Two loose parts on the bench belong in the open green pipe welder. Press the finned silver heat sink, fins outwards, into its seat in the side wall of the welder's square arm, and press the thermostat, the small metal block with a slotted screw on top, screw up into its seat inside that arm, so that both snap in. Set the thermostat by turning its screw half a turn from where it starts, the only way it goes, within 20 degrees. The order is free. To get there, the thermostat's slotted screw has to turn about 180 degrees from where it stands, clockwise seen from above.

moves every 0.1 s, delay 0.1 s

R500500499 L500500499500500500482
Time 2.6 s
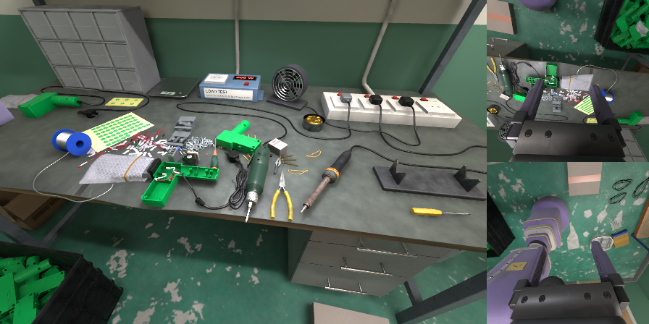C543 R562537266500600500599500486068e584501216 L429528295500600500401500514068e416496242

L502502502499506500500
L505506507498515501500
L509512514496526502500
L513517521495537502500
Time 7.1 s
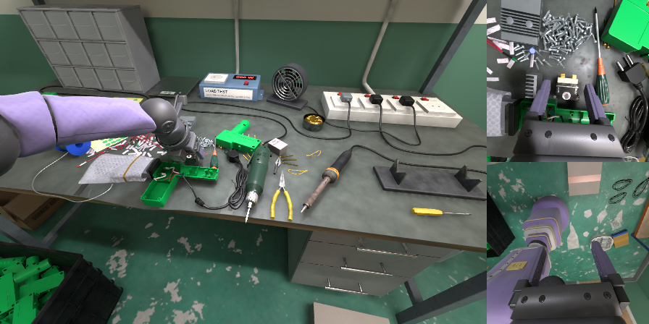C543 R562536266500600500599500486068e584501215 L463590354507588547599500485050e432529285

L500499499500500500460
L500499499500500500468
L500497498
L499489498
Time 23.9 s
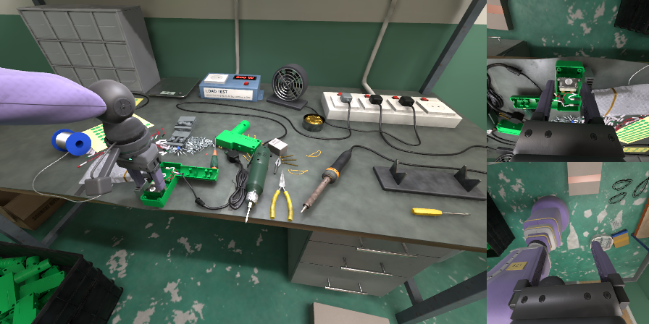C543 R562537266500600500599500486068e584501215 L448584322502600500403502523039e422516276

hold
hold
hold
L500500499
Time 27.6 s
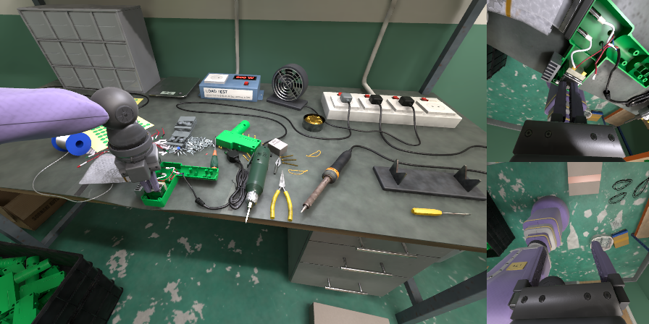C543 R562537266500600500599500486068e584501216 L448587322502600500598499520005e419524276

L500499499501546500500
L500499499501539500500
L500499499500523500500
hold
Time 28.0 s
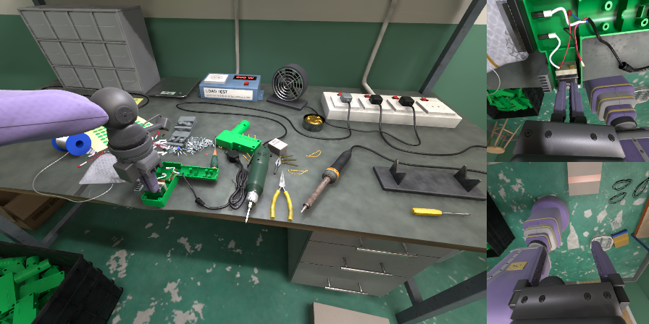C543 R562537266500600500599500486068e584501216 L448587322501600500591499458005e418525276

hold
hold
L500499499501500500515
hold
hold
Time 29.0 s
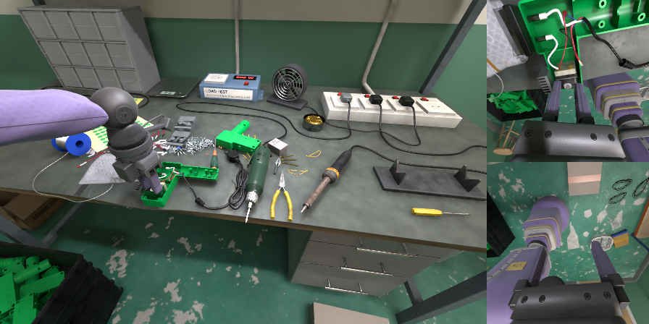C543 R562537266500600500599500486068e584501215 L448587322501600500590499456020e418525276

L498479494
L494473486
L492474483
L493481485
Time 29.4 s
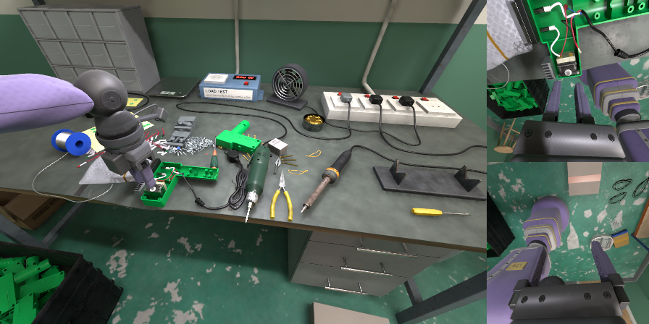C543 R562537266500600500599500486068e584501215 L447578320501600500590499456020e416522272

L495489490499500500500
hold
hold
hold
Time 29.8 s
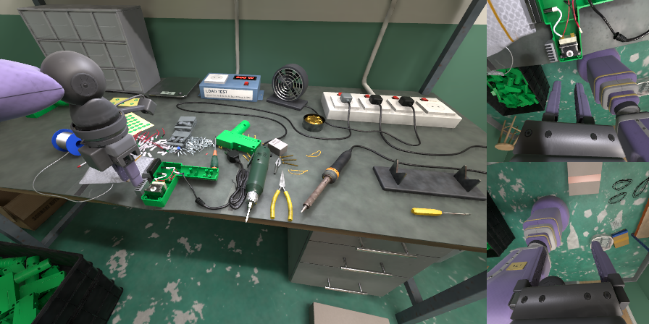C543 R562537266500600500599500486068e584501216 L445573316502600500589498455020e413521269

hold
hold
hold
hold
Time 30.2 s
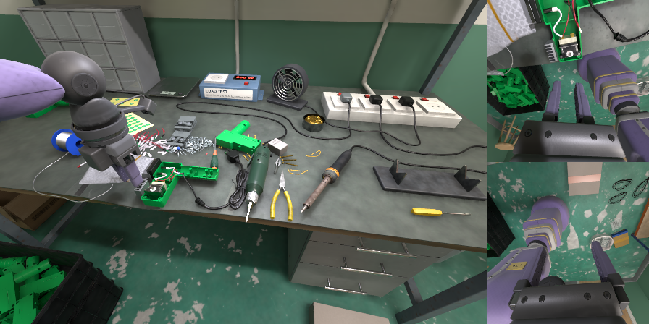C543 R562537266500600500599500486068e584501216 L445573316502600500590498455020e413521269

hold
hold
hold
hold
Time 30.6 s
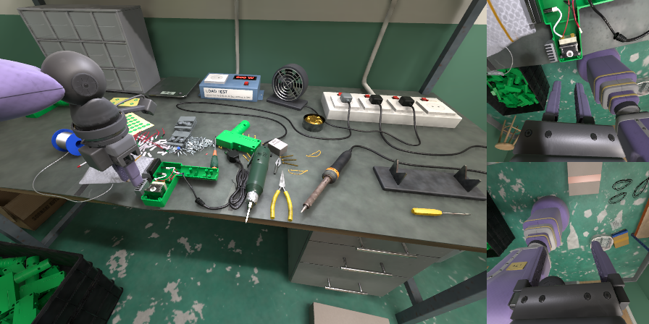C543 R562537266500600500599500486068e584501216 L445573316502600500590498455020e413521269

done
